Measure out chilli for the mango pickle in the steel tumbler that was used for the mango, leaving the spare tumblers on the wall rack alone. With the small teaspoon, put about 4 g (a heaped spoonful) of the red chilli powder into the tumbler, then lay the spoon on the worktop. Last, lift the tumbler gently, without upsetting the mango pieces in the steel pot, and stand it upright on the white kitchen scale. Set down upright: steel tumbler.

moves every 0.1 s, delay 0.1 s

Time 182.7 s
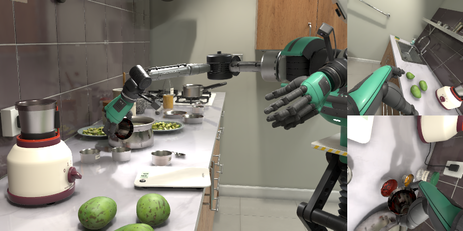C511 R453576587492571570428544447056t515511624i524581625m506583626r490543556l478542551e542524614 L555535467413543525521485597096t515512623i521394624m504394625r487393622l472396602e646562430

R516489486481506496500
R517491485481506495500
R518492485481507495500
R518494483481507495500
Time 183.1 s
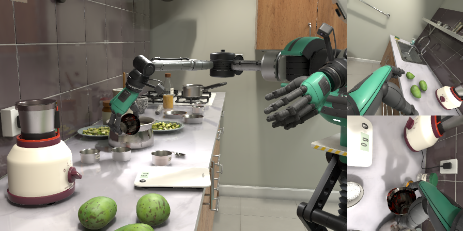C511 R460572580502587550426534442056t515511624i524581625m506583626r490543556l478542551e545523618 L555535467413543525521485597096t515512623i521394624m504394625r487393622l472396602e646562430

R519495482481506496500
R519496482481506496500
R520497482481506495500
R520497482481506495500
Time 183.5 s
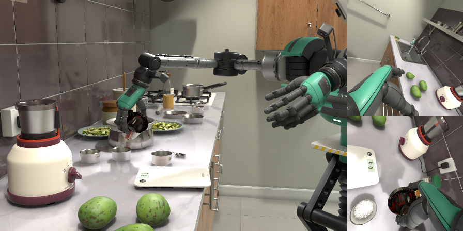C511 R468570572510596525422524441056t515511624i524581625m506583626r490543556l478542551e549522623 L555535467413543525521485597096t515512623i521394624m504394625r487393622l472396602e646562430

R519498481481506495500
R519499481481506495500
R520500480481506495500
R520501480481506496500
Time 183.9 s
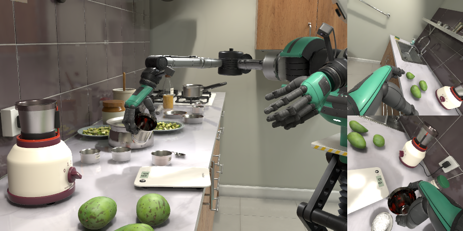C511 R477570564519598498419514443056t515511624i524581625m506583625r490543556l478542551e554522628 L555535467414543525521485597096t515512623i521394624m504394625r487393622l472396602e646562430

R520502479481506496500
R520503479481506495500e513501511
R520503479481506495500e514502511
R520505479481506495500e514502511
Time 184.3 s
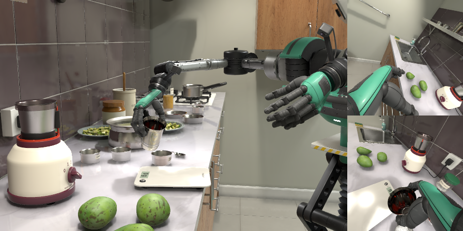C511 R485571554524593471415505447056t515511624i524581625m506583625r490543556l478542551e560521633 L555535467414543525521485597096t515512623i521394624m504394625r487393622l472396602e646562430

R520505479482506496500t503526496e512501510
R520508480483505496500
R519510481485505497500
R517514483487504497500
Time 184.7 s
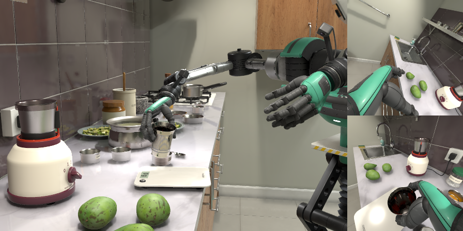C511 R493573545526582448411499454056t515511624i524581625m506583625r490543556l478542551e564522637 L555535467413543525521485597096t515512623i521394624m504394625r487393622l472396602e646563430

R514514485489503497500
R511513488492502498500
R508510491495502499500
R505505495497501499500
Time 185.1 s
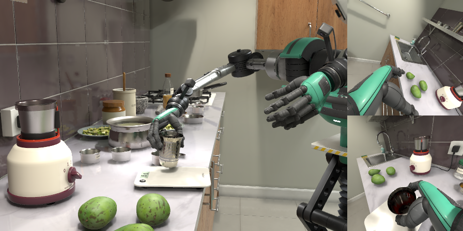C511 R498578539526572436409496459056t515511624i524581625m506583625r490543556l478542551e566522637 L555535467414543525521485597096t515512623i521394624m504394625r487393622l472396602e646563430

hold
hold
hold
hold
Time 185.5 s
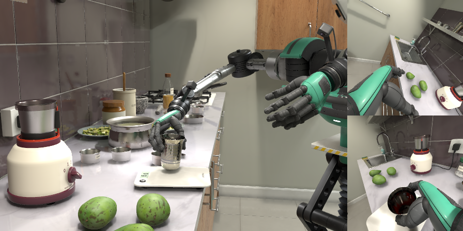C511 R499579538526571435409496459056t515511624i524581625m506583625r490543556l478542551e566523637 L555535467413543525521485597096t515512623i521394624m504394625r487393622l472396602e646563430

hold
hold
hold
hold
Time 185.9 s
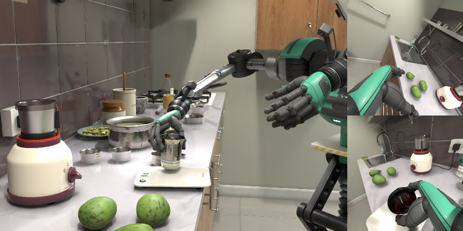C511 R499579538526571435409496459056t515511624i524581625m506583625r490543556l478542551e566523637 L555535467413543525521485597096t515512623i521394624m504394625r487393622l472396602e646563430

hold
R500501500500500499500
R499503501499500496500
R498505501499500494500
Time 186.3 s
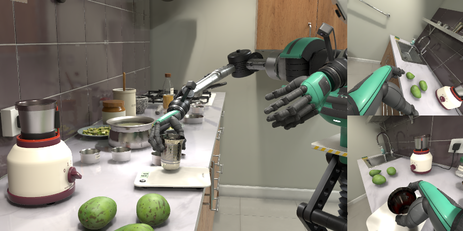C511 R499579538527571435409497459056t515511624i524581625m506583625r490543556l478542551e566523637 L555535467413543525521485597096t515512623i521394624m504394625r487393622l472396602e646563430

R498506501499500495500
R499506500
R500506500
R501505500
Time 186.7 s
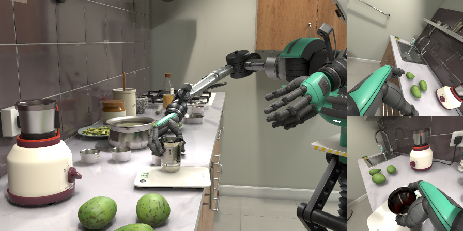C511 R498582539531569434409501459056t515511624i524581625m506583625r490543556l478542551e564523636 L555535467414543525521485597096t515512623i521394624m504394625r487393622l472396602e646563430

R501505500
R501499500
Rt499526496
hold
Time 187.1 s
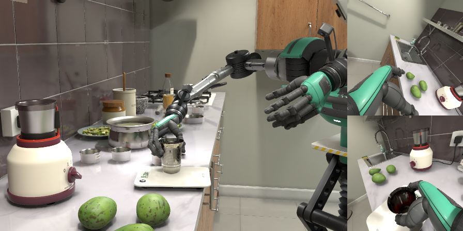C511 R499582539531569434409501459056t516510624i524581625m506582625r490543556l478542551e564523636 L555535467413543525521485597096t515512623i521394624m504394625r487393622l472396602e646563430

hold
hold
hold
hold
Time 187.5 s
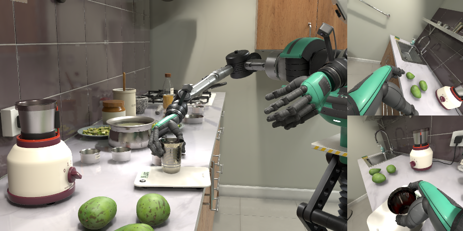C511 R499582538531569434409501459056t515510624i524581625m506582625r490543556l478542551e564523636 L555535467413543525521485597096t515512623i521394624m504394625r487393622l472396602e646563430

hold
Rt501514499i499492500m500493499
Rt500501500i500499500m500499500
Rt500499500i500501500m500501500
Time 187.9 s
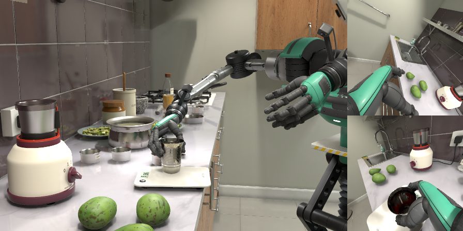C511 R499582538531569434409501459057t515510624i524582625m506583625r490543556l478542551e564523636 L555535467413543525521485597096t515512623i521394624m504394625r487393622l472396602e646563430

Rt500499500i500502500m500502500
Rt500499500i500502500m500502500
Rt500498500i500502500m500502500
Rt500493500i500507500m500507500r500499502l500499501
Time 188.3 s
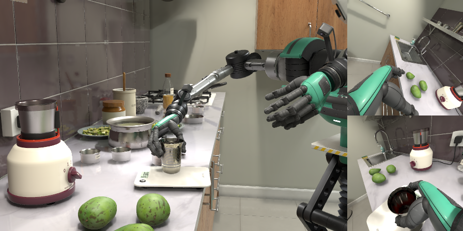C511 R499582538531569434409501459062t515508624i524584625m506585626r490543556l478542551e564523636 L555535467413543525521485597096t515512623i521394624m504394625r487393622l472396602e646563430

Rt500489500i500512500m500512500r500500504l501498505
Rt500487500i499512500m500514500r500499504l500499504
Ri499510500r500497504l500499503
Rt500496500r500498504l500500502
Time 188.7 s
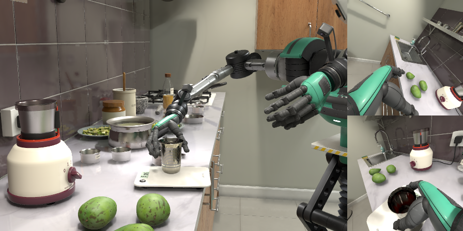C511 R499582538531569434409501459087t515495624i524597625m506598626r490542560l478540555e564523636 L555535467413543525521485597096t515512623i521394624m504394625r487393622l472396602e646563430

Rr500499505
Rl500500502
Rr500500502
Rr500500501l500500502
hold
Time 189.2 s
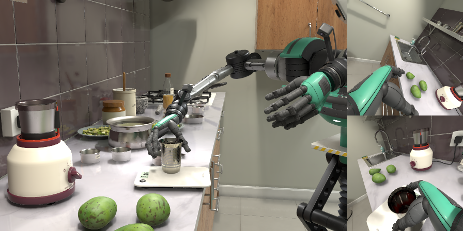C511 R499582538531569434409501459092t515493624i523600625m506601626r490540566l478540558e564523636 L555535467413543525521485597096t515512623i521394624m504394625r487393622l472396602e646563430

hold
R498493506l501500501
R495485512
R492478518l501499501
R491475520
